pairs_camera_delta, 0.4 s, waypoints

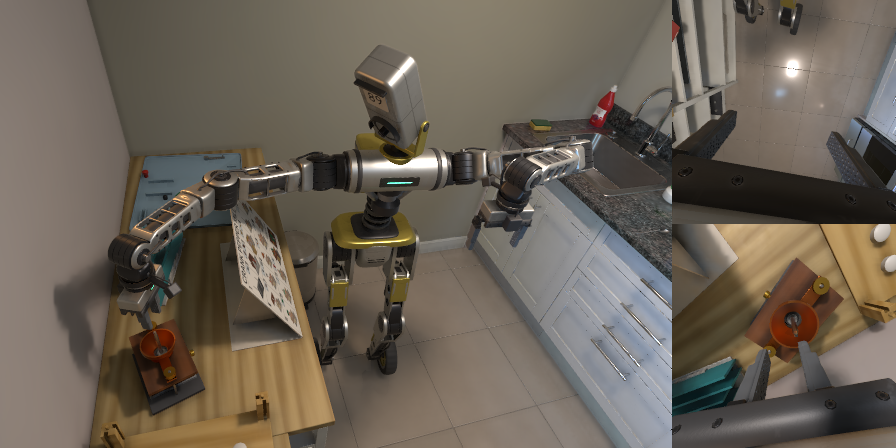R -422 211 973, -8 75 66, -12 65 -75, 35. L 393 47 1068, -8 75 65, 98 -5 18, 110. Base. Camera 1047, 8 -75 -66

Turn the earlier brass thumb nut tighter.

R: position x=+2 y=+0 z=-1 rotation rx=+0.0 ry=-0.1 rz=+0.1 | L: position x=+1 y=+0 z=+1 rotation rx=+0.0 ry=+0.0 rz=+0.0 | base forward=+0 left=+0 turn_left=+10.1
